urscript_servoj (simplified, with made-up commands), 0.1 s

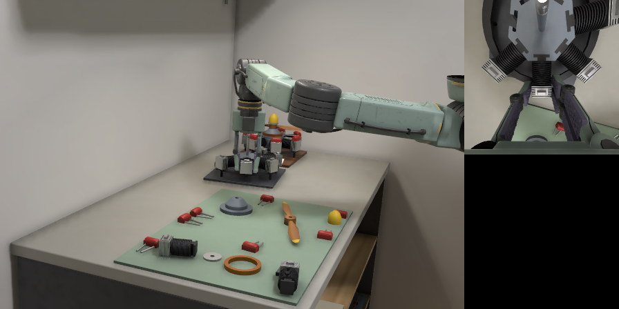R joints -39 96 86 93 83 94 16, 764 -76 59, 0 0 -100, -94 -33 0, 36. Torso joints 617. Base. Camera 260 1296 442, 36 -90 -24, -92 -38 5
servoj([-0.6776, 1.6787, 1.4975, 1.6198, 1.4549, 1.6354, 0.2814])
rq_move(178)
set_torso([0.617])
set_base([0.000, 0.000, 0.0000])

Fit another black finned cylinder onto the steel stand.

servoj([-0.6778, 1.6786, 1.4969, 1.6192, 1.4539, 1.6359, 0.2823])
rq_move(153)
